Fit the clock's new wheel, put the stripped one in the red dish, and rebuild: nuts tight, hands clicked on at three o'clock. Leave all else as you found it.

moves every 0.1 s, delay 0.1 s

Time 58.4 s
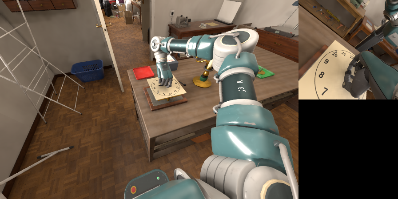C550 R524600362500600500529500404003t518534607i518559609m506545563r490543556l478542551e562534324 E480550

Rt502523484i505477482
Rt501519487i504480485
Rt501515491i504483489m500500499r499501499
Rt500511493i502486491
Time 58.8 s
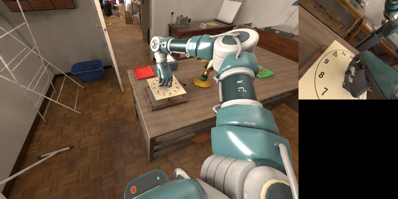C550 R524601361500600500529500404003t517534607i519559609m506545563r490543556l478542551e562534323 E480550

Rt501510494i503488492r500501500
Rt501508495i501490493
Rt502507497i496492495m500500501
Rt503506497i497492495
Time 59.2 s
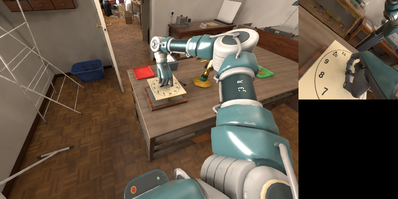C550 R524601361500600500529500404003t516534606i522558608m506545562r490544556l478542551e562534323 E480550

R499495499t503505498i500492496
R499491498i501493496
R499489498t501505498
R500490499
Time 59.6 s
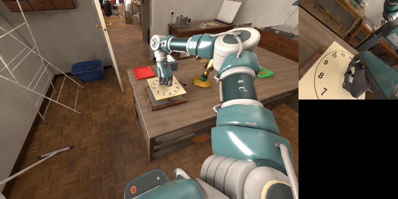C550 R524598361500600500529500404003t518533606i519558608m506545563r490544556l478542551e562533323 E480550

R499490499
R499490498
R499494498
hold
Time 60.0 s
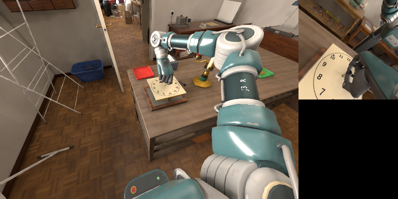C550 R524594361500600500529500404003t518533606i519558608m506545563r490544556l478542551e563531323 E480550

hold
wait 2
R496494486500492500500
R492490473500484500500
R489491461500479500500e509487493
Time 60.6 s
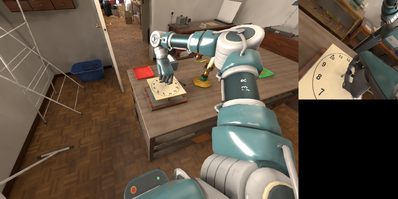C550 R524594360500600500533500406003t518533606i519558608m506545563r490544556l478542551e563531322 E480550

R487498453500478500500e509488493
R486503450500478500500
R486506450500478500500
R486507450500477500500
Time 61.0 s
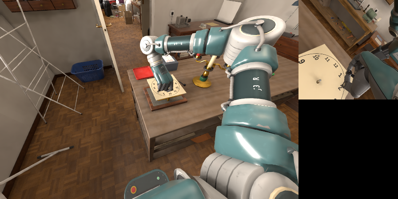C550 R518593339500600501564501423003t518533606i519558608m506545563r490544556l478542551e567526319 E480550

R486509451500477500500
R487517455499476500500
R489526461499475500500e483503507
R492537474499476500500
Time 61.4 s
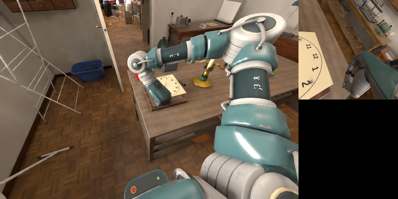C550 R512599320500600500587500450003t518533606i519558608m506545563r490544556l478542551e562526321 E480550

R495544485500478500500
R498542493500482501500
R499533496500486501500
R499522498500492500500
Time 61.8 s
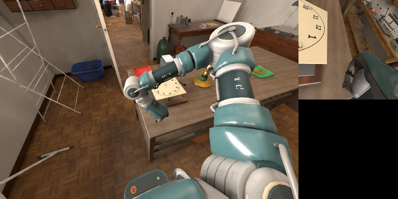C550 R511615315500600500597501476003t518533606i519558608m506545563r490544556l478542551e557531325 E480550

R499516498
R499511499
R500508499
R500506499
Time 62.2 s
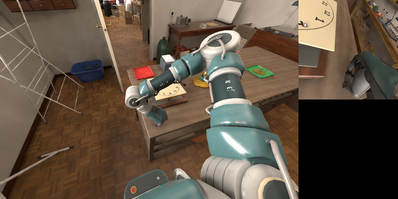C550 R511623314500600500599500483003t518533606i519558608m506545563r490544556l478542551e554536326 E480550

R500506499
R499504499
Rt500504498i500495497
Rt500501499i500498499
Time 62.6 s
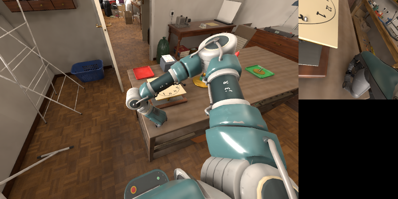C550 R511625314500600500598500483003t518533606i519558608m506545563r490544556l478542551e553537327 E480550

Rt500499500i500501500
Rt500498500
Rt500498500i500502500
R500500499t500497500i500502500
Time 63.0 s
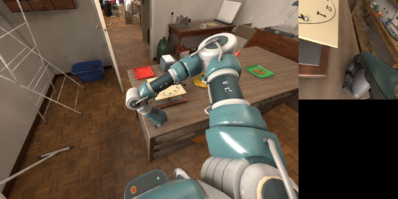C550 R511625314500600500598500483005t517532607i518560608m506545563r490544556l478542551e553537327 E480550

Rt500494500i500507500m500499502r500499501l500499501
Rt500493501i499510500m500499505r500500503l500500503
Rt500497500i499509500m500500506r500499505l500499504
Ri498506500m500500506r500496505l501497504
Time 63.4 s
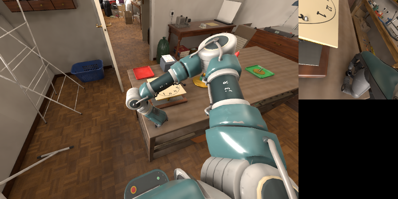C550 R511625314500600500598500483016t517525607i518568607m506544566r490543558l478541553e554538327 E480550

Rm500500506r500498506l501498505
Rm500499505r500500503
Rr500501503
Ri499500500r500500502l500500502
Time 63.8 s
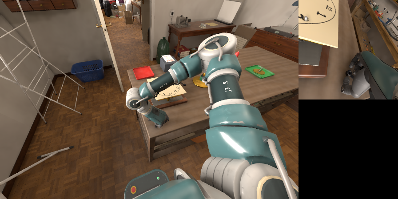C550 R511625314500600500598500483017t518526606i517571607m506544573r490541564l478539558e554537327 E480550

Ri500499501
Ri500498501r500499501
hold
R499494499i500498500l501500500
R499481499i500498500e506487497
R500469499e508480494
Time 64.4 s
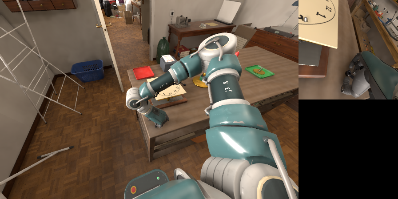C550 R511624314500600500598500483016t518526606i517569608m506543574r490540566l478539560e554537327 E480550

R500461499e510477492
R500459499e511478491
R499460499
R499466499
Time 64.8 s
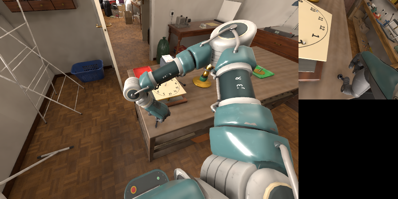C550 R511607315499600500598501483015t518526606i517568608m506543574r490540566l479539560e558526323 E480550

R499473499
R500483499
R500492499
hold
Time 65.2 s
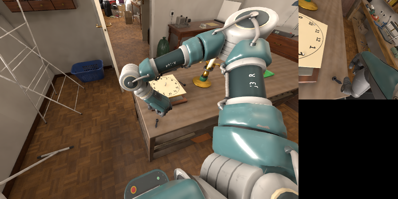C550 R511597315499600500598501483015t518526606i517568608m506543574r490540566l479539560e560522321 E480550

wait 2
R499500498
Rt500499501i500501502m500500501
Rt500494509i500509511m499501512
Rt500481517i501523517m499514534
